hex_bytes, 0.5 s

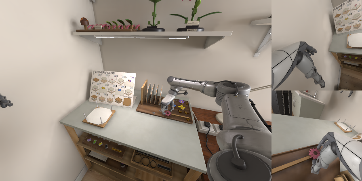R 251 537 566, 10 98 -19, -90 0 -44, 29, tips 14 19 122, 17 80 124, 7 47 80, -11 44 72. L -513 254 264, 0 100 0, 45 0 -89, 104, tips 9 10 133, 25 -112 135, 6 -113 135, -11 -113 131. Base. Head -27 30. Camera 559, 0 51 86, 100 0 0

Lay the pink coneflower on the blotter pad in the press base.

823800776800800800DF17FC81A80380D7CC7E88008017C08008017C2800800800800800800000800800800800800800800800800800800800800800800800800
